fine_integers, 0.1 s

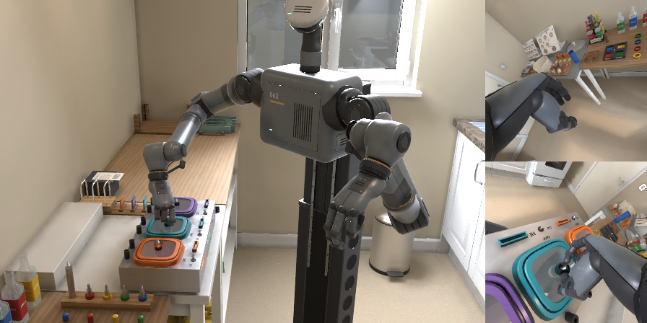R 405 -278 979, -1 -16 -99, 42 90 -15, 11, tips 17 27 108, 25 63 109, 6 45 65, -13 42 58. L 455 436 1239, 0 -1 -100, -100 -1 0, 36, tips 17 -20 124, 26 -73 124, 6 -73 124, -13 -40 67. Base. Camera 1254 956 1767, -65 -67 -36, -72 69 1
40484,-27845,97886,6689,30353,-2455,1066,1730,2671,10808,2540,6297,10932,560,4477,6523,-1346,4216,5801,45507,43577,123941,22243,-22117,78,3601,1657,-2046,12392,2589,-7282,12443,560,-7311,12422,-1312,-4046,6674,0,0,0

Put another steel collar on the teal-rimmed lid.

40456,-27815,97810,6693,30341,-2445,1083,1730,2571,10808,2540,6397,10932,560,4487,6524,-1332,4178,5799,45499,43582,123941,22244,-22117,79,3651,1648,-2050,12395,2595,-7312,12443,560,-7381,12426,-1316,-4045,6684,2,-1,-1
